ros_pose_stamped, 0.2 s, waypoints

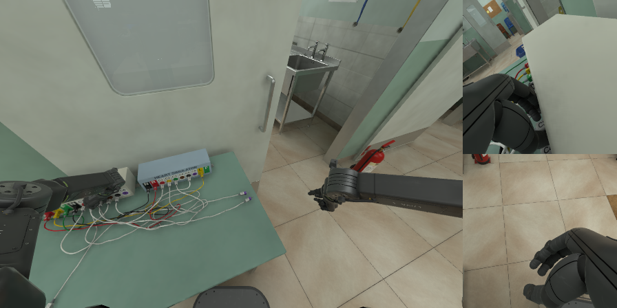R 432 -308 173, 48 35 -80, -22 -84 -50, 19, tips 13 24 104, 20 55 106, 5 55 105, -8 34 55, -18 33 50. L 467 595 47, 10 22 -97, 41 -90 -16, 17, tips 11 -26 104, 20 -54 105, 4 -56 105, -9 -35 49, -19 -34 45. Base. Camera 135 1 694, 70 0 -71, 1 -100 0
right_pose: {position: {x: 0.4319, y: -0.3080, z: 0.1729}, orientation: {x: -0.934, y: 0.172, z: -0.215, w: 0.229}}
right_gripper: {position: 0.0188}
right_thumb: {thumb_x: 0.0126, thumb_y: 0.0237, thumb_z: 0.1043}
right_index: {index_x: 0.0202, index_y: 0.0551, index_z: 0.1057}
right_middle: {middle_x: 0.0053, middle_y: 0.0549, middle_z: 0.1054}
right_ring: {ring_x: -0.0084, ring_y: 0.0340, ring_z: 0.0553}
right_little: {little_x: -0.0177, little_y: 0.0331, little_z: 0.0496}
left_pose: {position: {x: 0.4674, y: 0.5945, z: 0.0467}, orientation: {x: -0.972, y: -0.202, z: -0.074, w: 0.098}}
left_gripper: {position: 0.0171}
left_thumb: {thumb_x: 0.0115, thumb_y: -0.0256, thumb_z: 0.1036}
left_index: {index_x: 0.0197, index_y: -0.0543, index_z: 0.1051}
left_middle: {middle_x: 0.0045, middle_y: -0.0563, middle_z: 0.1047}
left_ring: {ring_x: -0.0086, ring_y: -0.0351, ring_z: 0.0494}
left_little: {little_x: -0.0189, little_y: -0.0341, little_z: 0.0451}
base: {forward: 0.0000, left: 0.0000, turn_left: 0.000}

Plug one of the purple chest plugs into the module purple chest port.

right_pose: {position: {x: 0.4319, y: -0.3080, z: 0.1729}, orientation: {x: -0.934, y: 0.171, z: -0.216, w: 0.228}}
right_gripper: {position: 0.0197}
right_thumb: {thumb_x: 0.0128, thumb_y: 0.0237, thumb_z: 0.1043}
right_index: {index_x: 0.0202, index_y: 0.0557, index_z: 0.1058}
right_middle: {middle_x: 0.0056, middle_y: 0.0547, middle_z: 0.1054}
right_ring: {ring_x: -0.0085, ring_y: 0.0341, ring_z: 0.0543}
right_little: {little_x: -0.0179, little_y: 0.0332, little_z: 0.0482}
left_pose: {position: {x: 0.4371, y: 0.5825, z: 0.0746}, orientation: {x: -0.971, y: -0.206, z: -0.074, w: 0.098}}
left_gripper: {position: 0.0216}
left_thumb: {thumb_x: 0.0122, thumb_y: -0.0223, thumb_z: 0.1048}
left_index: {index_x: 0.0195, index_y: -0.0547, index_z: 0.1051}
left_middle: {middle_x: 0.0055, middle_y: -0.0553, middle_z: 0.1048}
left_ring: {ring_x: -0.0086, ring_y: -0.0341, ring_z: 0.0525}
left_little: {little_x: -0.0183, little_y: -0.0336, little_z: 0.0468}
base: {forward: 0.0000, left: 0.0000, turn_left: -0.001}
